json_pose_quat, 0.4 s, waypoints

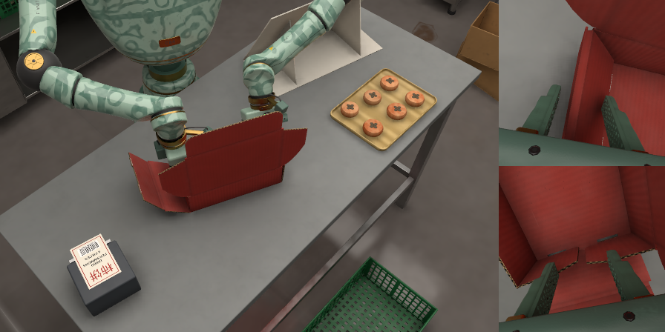R 483 -74 82, 0 2 -100, 100 -5 0, 59. L 480 166 56, 53 -4 -85, 2 -100 6, 50. Base. Camera 1238 -152 1113, -55 19 -81, 33 94 0
{"right": {"position": [0.483, -0.074, 0.082], "rotation": [0.007, -0.723, -0.691, -0.009], "gripper": 0.059}, "left": {"position": [0.480, 0.166, 0.056], "rotation": [0.028, 0.962, 0.018, 0.273], "gripper": 0.050}, "base": [0.000, 0.000, 0.000]}

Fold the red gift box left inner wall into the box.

{"right": {"position": [0.482, -0.075, 0.073], "rotation": [0.009, -0.723, -0.691, -0.007], "gripper": 0.060}, "left": {"position": [0.484, 0.171, 0.041], "rotation": [0.003, 0.957, 0.026, 0.290], "gripper": 0.026}}
